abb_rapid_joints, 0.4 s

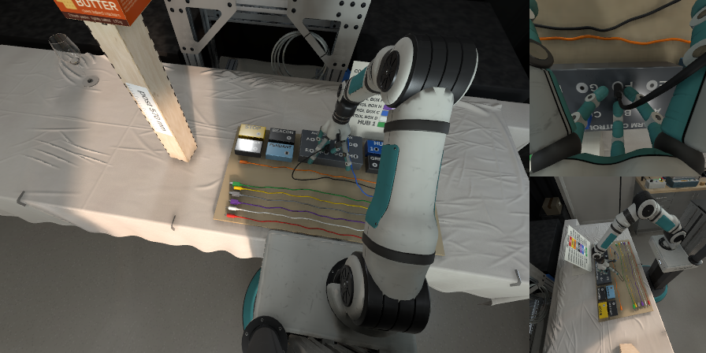R joints -3 46 95 5 49 -37, 577 44 84, -19 6 -98, 80 59 -12, 96, tips 0 -118 127, 110 -36 130, 11 14 149, -18 26 145, -20 -10 148. Torso joints 663. Base. Camera 6 198 870, 46 8 -88, 17 -99 0
MoveAbsJ [-2.8,46.4,95.3,5.3,49.0,-37.1], vmax, fine, tool0;
g_MoveTo 96.0;
Set_thumb [0.0,-118.3,127.0];
Set_index [109.9,-35.6,130.4];
Set_middle [11.1,13.8,148.9];
Set_ring [-18.4,26.2,145.0];
Set_little [-19.6,-10.4,148.2];
Set_torso [662.6];
Set_base [0.0,0.0,0.0];

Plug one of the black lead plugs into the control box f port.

MoveAbsJ [-2.7,44.4,96.5,5.3,48.9,-37.2], vmax, fine, tool0;
g_MoveTo 103.4;
Set_thumb [0.0,-118.3,126.6];
Set_index [111.9,-36.2,128.3];
Set_middle [12.1,14.8,148.9];
Set_ring [-26.3,32.7,148.6];
Set_little [-17.3,-9.3,148.7];
Set_base [0.0,-0.1,0.0];
